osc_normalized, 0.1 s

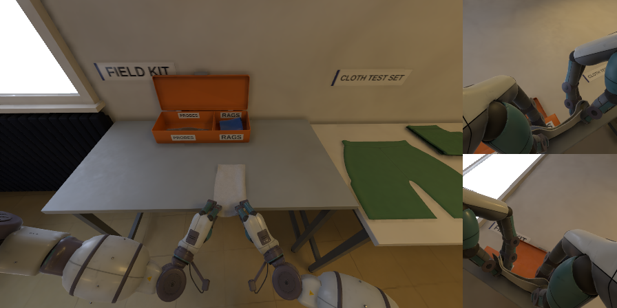R 496 -35 832, 79 38 -48, 43 22 88, 0, tips 22 50 152, 29 69 153, 6 70 153. L 498 58 833, 80 -36 -47, -43 19 -88, 0, tips 22 -50 152, 30 -69 154, 6 -68 153. Base. Head 0 45. Camera 196 0 1447, 71 0 -71, 0 -100 0

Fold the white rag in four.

[0.000, 0.000, 0.000, 0.000, 0.000, 0.000, 1.00, 0.001, 0.008, -0.006, 0.002, -0.008, -0.004, -0.002, -0.007, 0.000, 0.000, 0.000, 0.000, 0.000, 0.000, 0.000, 1.00, 0.000, -0.006, 0.001, 0.000, 0.000, 0.000, 0.000, 0.000, 0.000, 0.000, 0.000, 0.000, 0.000, 0.000]
